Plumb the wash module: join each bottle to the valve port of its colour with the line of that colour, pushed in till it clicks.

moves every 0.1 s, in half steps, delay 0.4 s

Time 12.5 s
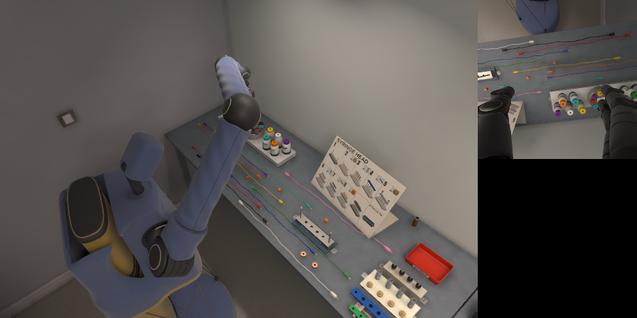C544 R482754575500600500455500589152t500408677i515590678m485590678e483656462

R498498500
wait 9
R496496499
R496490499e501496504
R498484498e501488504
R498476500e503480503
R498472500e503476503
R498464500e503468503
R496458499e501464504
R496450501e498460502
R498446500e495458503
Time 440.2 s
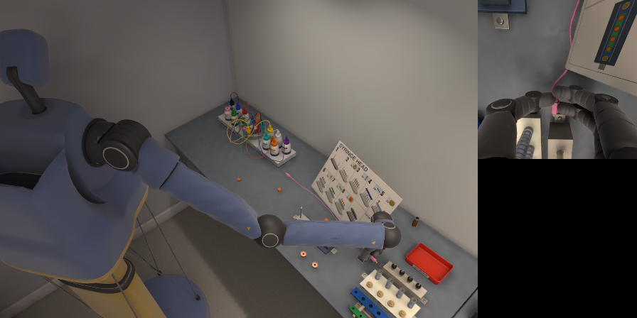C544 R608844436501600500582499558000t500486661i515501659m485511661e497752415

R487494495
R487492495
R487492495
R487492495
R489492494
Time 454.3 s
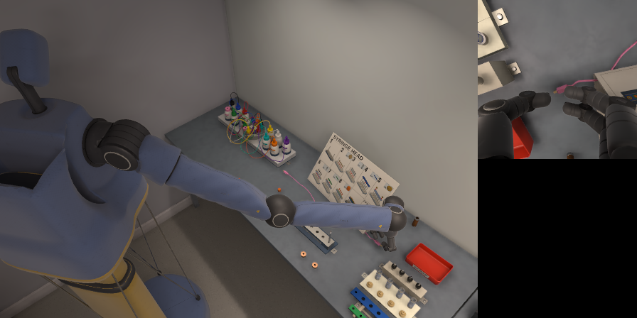C544 R623839450501600500476501597020t500478659i515520660m485520660e507742429

R494496499500498500500t500505500i500496500m500496500
R494496499500492500500i500495500m500495500
R494494501498486498500t500505500i500495500m500495500
R493494504498478498500t500504500i500495500m500495500
R491496504497472497500t500499500i500499500m500499500
R490498502495468497500t500503498i500496498m500496498
R489500504493466497500t500502500i500499500m500499500
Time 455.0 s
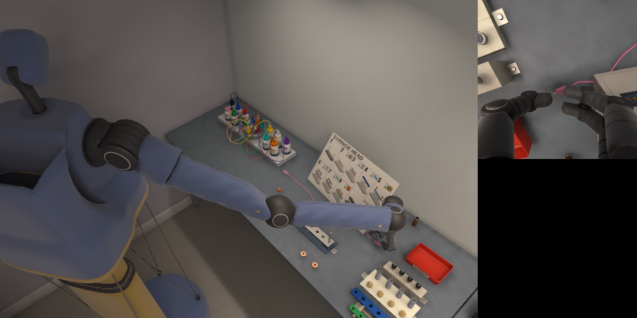C544 R622839450502600499470502595011t500483659i515516660m485516660e507742429

R489498504493468495500t500504498i500496498m500496498
R487502507495468495500t500508496i500493497m500493497
R487502507493472497500t500500501i500501501m500501501
R488500509493476497500i500503502m500503502
R489502506495484497500
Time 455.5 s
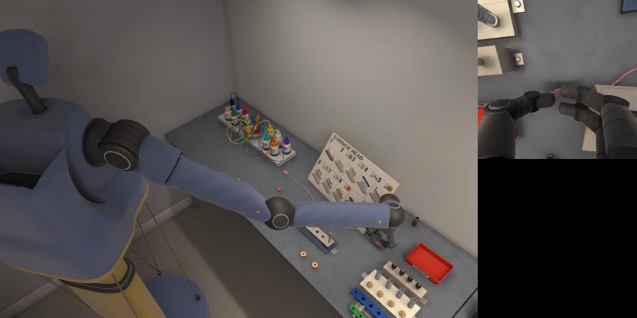C544 R621840451505600495447507584004t500486658i515512660m485512659e505744426

R491502504498492498500t500498501
R495498503500496498500
R494496501
R494496499500500500500
hold
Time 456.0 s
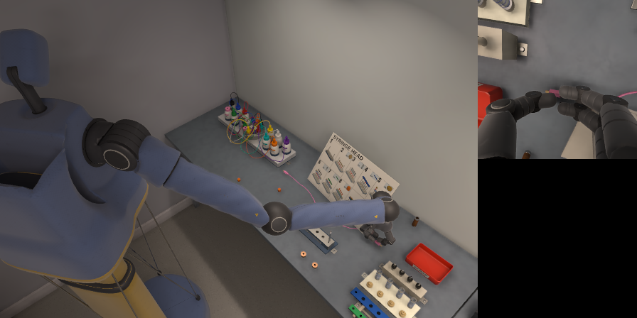C544 R619842453510599490430514570003t500487658i515512660m485512660e503746424

hold
hold
hold
hold
R497496497
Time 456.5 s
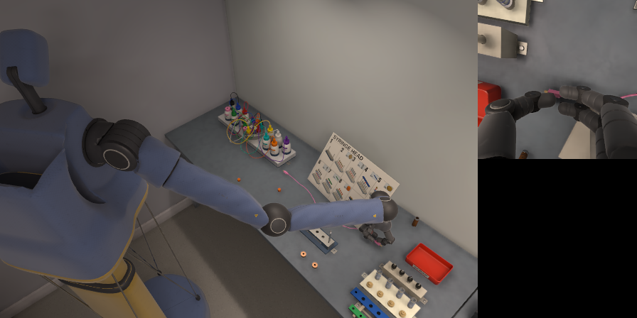C544 R619842453510599490430514570004t500486659i515512660m485512660e503747424

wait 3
R496496501
R496500501
R496504499
R496506499
R496504499
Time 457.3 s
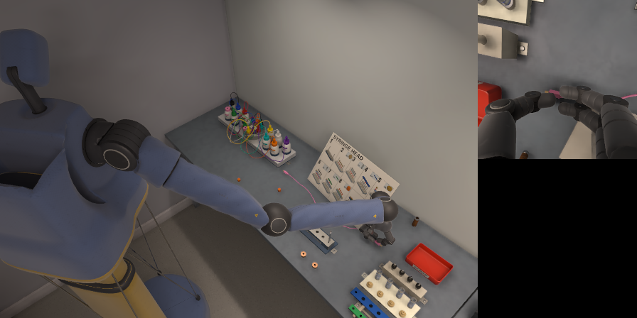C544 R619842453510599490430514570004t500486659i515512660m485512660e503747424

R496504501
R496504501
R494504499
R494506499
R496506499
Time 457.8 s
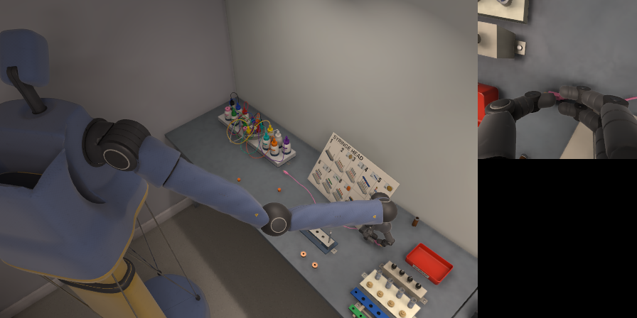C544 R619844453510599490430514570004t500486659i515512660m485512660e503747424

R496504501
hold
hold
hold
Rt500498502
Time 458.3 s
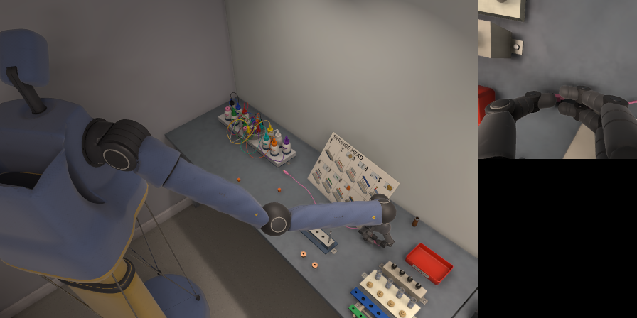C544 R619846453510599490430514570003t500487658i515512660m485512660e503747424

hold
hold
Rt500498503
hold
Rt500497503
Rt500497503
hold
hold
Rt500497504
hold
hold
hold
Rt500496503
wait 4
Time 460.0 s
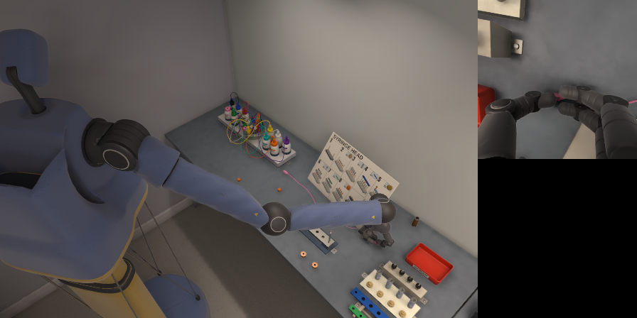C544 R620846453510599490430514570004t500486658i515512660m485512660e503747424

hold
hold
hold
hold
Rt500497504
hold
hold
Rt500497503
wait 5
R493506497
Rt500493503i500504500m500504500
R492506500t500492503
R492506502t500492503e501500514
R490506502t500493503m500502500
R490506502m500502500
hold
hold
Rt500497504m500501501
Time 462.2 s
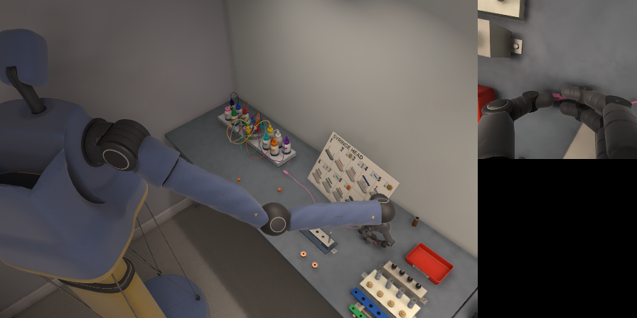C544 R619846454510599490430514570012t500482658i515516660m485515660e502748425

Rt500498504
hold
Rt500498504
Rt500498504
Rt500499504m500499500
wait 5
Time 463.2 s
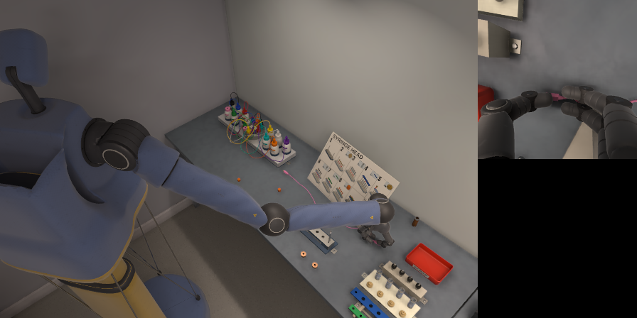C544 R619846454511599490430515570012t500482659i515516660m485516660e502748425

hold
hold
hold
hold
Rt500498503
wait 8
Rt500497503
hold
hold
hold
Rt500497503
hold
hold
hold
hold
Rm500500499
hold
hold
hold
hold
R492506500t500495503i500503500m500503501
R490506502t500492503i500505500m500505501
R490506502t500492503
R490506502t500493504m500504500
Rt500493504m500504500
